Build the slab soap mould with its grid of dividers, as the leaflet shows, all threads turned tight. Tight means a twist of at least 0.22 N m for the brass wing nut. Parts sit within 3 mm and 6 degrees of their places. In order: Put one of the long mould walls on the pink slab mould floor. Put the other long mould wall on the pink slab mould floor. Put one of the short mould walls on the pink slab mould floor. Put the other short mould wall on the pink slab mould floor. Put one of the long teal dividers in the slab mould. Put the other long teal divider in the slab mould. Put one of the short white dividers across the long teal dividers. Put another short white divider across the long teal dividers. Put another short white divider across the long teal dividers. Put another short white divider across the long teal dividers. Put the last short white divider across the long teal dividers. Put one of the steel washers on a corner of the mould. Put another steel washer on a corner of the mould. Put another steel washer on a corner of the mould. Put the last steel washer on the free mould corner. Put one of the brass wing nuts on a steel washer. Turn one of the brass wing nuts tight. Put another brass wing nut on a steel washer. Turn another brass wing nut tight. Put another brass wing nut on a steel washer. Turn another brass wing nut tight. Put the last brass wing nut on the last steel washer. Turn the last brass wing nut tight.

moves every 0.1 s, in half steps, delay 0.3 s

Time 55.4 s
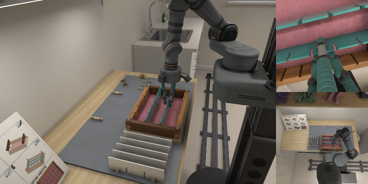C531 R538648477499600501478499597028e553517482

R500458500
R500444500
R499442496500498500500
R485456469500484500500
R470474438499466498500
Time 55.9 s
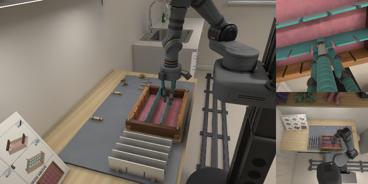C531 R538642477499600501478499597028e558511484

R457492415501446498500
R450504404502432499500
R451508402500422500500e461526436
R454508405498416499500
R455508407498414501500
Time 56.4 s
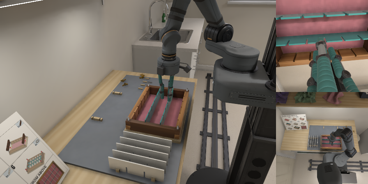C531 R531634463500600501449499586028e555509475

R453510407498414501500
R453510407500418500500
R453508407500424500500
R457506416498438501500
R465506429499454502500
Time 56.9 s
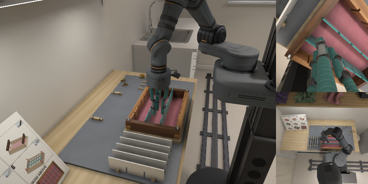C531 R518636437501600500403501526028e544516458

R475504449499468502500
R482502466498480501500
R491500482
hold
R500500500
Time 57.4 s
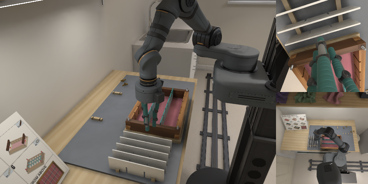C531 R509638418500600501402501479028e537521446

hold
R500504500
R498522499
R496540499
R496546499
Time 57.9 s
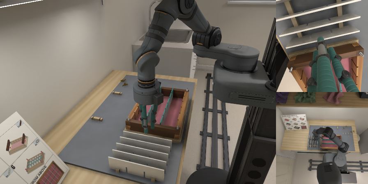C531 R508638417500600500403500478028e537522446

R498544501
R500536500
R500530500501500502472
R500518500
hold
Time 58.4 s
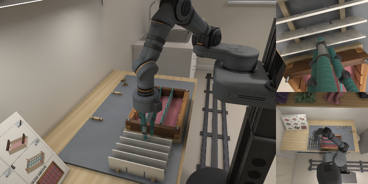C531 R508649416501600500403501478028e533529442

hold
hold
hold
hold
hold
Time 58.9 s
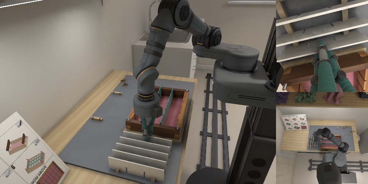C531 R508652416500600500403500478009e533530441

R500494500
R500466500
R500434500
R502410501
R504402505
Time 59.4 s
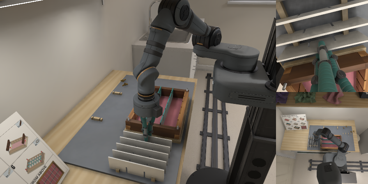C531 R508650416500600500403500478008e534528442

R511418530
R522440562e538458562
R533468593
R539488607
R537500602
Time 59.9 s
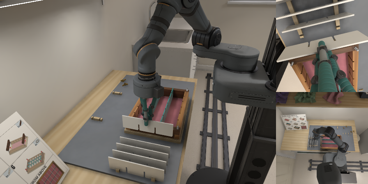C531 R509628420499600500403499478008e543514453

R530504585
R520512557
R511518530
R503514512
hold
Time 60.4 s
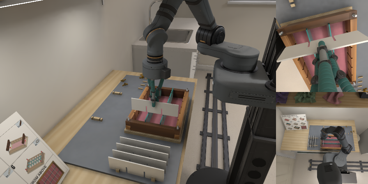C531 R518626446499600500402499478008e551508469

hold
hold
R500508500
R500516500498500501500
R500526500
